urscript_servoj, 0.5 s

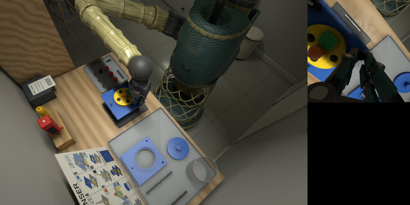R joints 119 37 81 115 116 89 -118, 598 -48 155, -1 0 -100, -25 97 0, 17. Torso joints 472. Camera 916 192 879, -42 -22 -88, -60 80 9
servoj([2.0856, 0.6473, 1.4212, 2.0138, 2.0164, 1.5508, -2.0649])
rq_move(217)
set_torso([0.472])

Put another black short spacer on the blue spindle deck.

servoj([2.0829, 0.6457, 1.4191, 2.0164, 2.0131, 1.5461, -2.0622])
rq_move(255)
